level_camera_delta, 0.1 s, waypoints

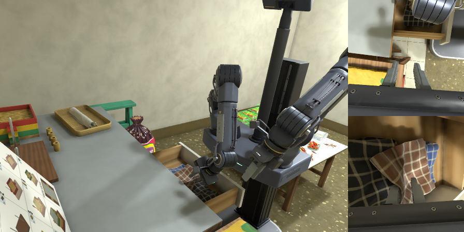R 137 667 886, -41 79 46, -44 -62 65, 20. L 280 465 650, -32 94 15, 79 18 59, 30. Base. Camera 1390, 3 39 92, 100 -7 0

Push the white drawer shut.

R499500500500500500500 L500500500499500501500 B500500500
